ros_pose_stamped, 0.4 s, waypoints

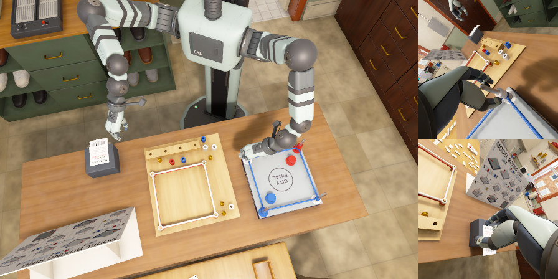R 563 -170 193, 0 0 -100, 100 0 0, 18, tips 13 18 104, 13 61 105, 5 36 62, -8 34 56. L 434 308 107, -2 -3 -100, -47 88 -2, 32, tips 12 -17 104, 20 -62 105, 6 -61 105, -8 -34 53. Base. Camera 846 311 1137, -37 -16 -92, -37 93 -1
right_pose: {position: {x: 0.5630, y: -0.1696, z: 0.1930}, orientation: {x: -0.709, y: -0.706, z: -0.003, w: 0.000}}
right_gripper: {position: 0.0182}
right_thumb: {thumb_x: 0.0128, thumb_y: 0.0176, thumb_z: 0.1043}
right_index: {index_x: 0.0128, index_y: 0.0606, index_z: 0.1050}
right_middle: {middle_x: 0.0054, middle_y: 0.0362, middle_z: 0.0618}
right_ring: {ring_x: -0.0084, ring_y: 0.0342, ring_z: 0.0556}
left_pose: {position: {x: 0.4342, y: 0.3078, z: 0.1075}, orientation: {x: 0.242, y: -0.970, z: 0.014, w: 0.014}}
left_gripper: {position: 0.0321}
left_thumb: {thumb_x: 0.0122, thumb_y: -0.0167, thumb_z: 0.1041}
left_index: {index_x: 0.0195, index_y: -0.0616, index_z: 0.1051}
left_middle: {middle_x: 0.0058, middle_y: -0.0611, middle_z: 0.1046}
left_ring: {ring_x: -0.0084, ring_y: -0.0339, ring_z: 0.0526}
base: {forward: 0.0000, left: 0.0000, turn_left: 0.000}

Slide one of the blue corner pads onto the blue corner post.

right_pose: {position: {x: 0.5627, y: -0.1700, z: 0.1930}, orientation: {x: -0.709, y: -0.705, z: -0.006, w: 0.003}}
right_gripper: {position: 0.0179}
right_thumb: {thumb_x: 0.0133, thumb_y: 0.0179, thumb_z: 0.1042}
right_middle: {middle_x: 0.0054, middle_y: 0.0363, middle_z: 0.0620}
right_ring: {ring_x: -0.0083, ring_y: 0.0344, ring_z: 0.0551}
left_pose: {position: {x: 0.4314, y: 0.2859, z: 0.1749}, orientation: {x: 0.242, y: -0.970, z: 0.014, w: 0.014}}
left_gripper: {position: 0.0327}
left_thumb: {thumb_x: 0.0123, thumb_y: -0.0168, thumb_z: 0.1041}
left_index: {index_x: 0.0195, index_y: -0.0621, index_z: 0.1051}
left_middle: {middle_x: 0.0058, middle_y: -0.0614, middle_z: 0.1046}
left_ring: {ring_x: -0.0084, ring_y: -0.0342, ring_z: 0.0550}
base: {forward: -0.0002, left: 0.0004, turn_left: 0.000}
